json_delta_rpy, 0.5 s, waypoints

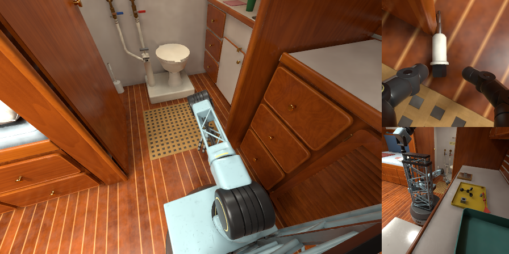R 671 -236 85, -42 -19 -89, -41 91 0, 47, tips 0 -36 176, 30 124 158, 0 34 179, -30 124 157. Base. Camera 13 179 1234, 60 -20 -77, -32 -95 0

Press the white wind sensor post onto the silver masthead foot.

{"arm": {"position": {"x": -14.0, "y": -17.7, "z": -38.9}, "rotation": {"roll": -0.1, "pitch": -0.3, "yaw": 0.3}, "thumb": {"thumb_x": 0.0, "thumb_y": 0.0, "thumb_z": -0.1}, "index": {"index_x": 0.0, "index_y": 1.0, "index_z": -1.1}, "middle": {"middle_x": 0.0, "middle_y": -0.1, "middle_z": 0.0}, "ring": {"ring_x": 0.0, "ring_y": 0.6, "ring_z": -1.0}}, "base": {"forward": 0.1, "left": 0.0, "turn_left": 0.0}}
